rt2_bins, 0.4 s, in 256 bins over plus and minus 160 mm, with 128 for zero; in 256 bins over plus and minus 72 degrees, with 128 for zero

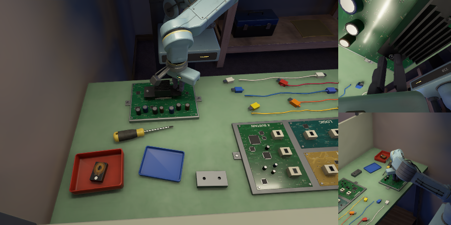R 542 -41 57, 0 0 -100, -62 -79 0, 15. Camera 1055 -80 570, -61 1 -79, 5 100 -3

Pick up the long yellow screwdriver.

0 139 118 157 132 123 188 202
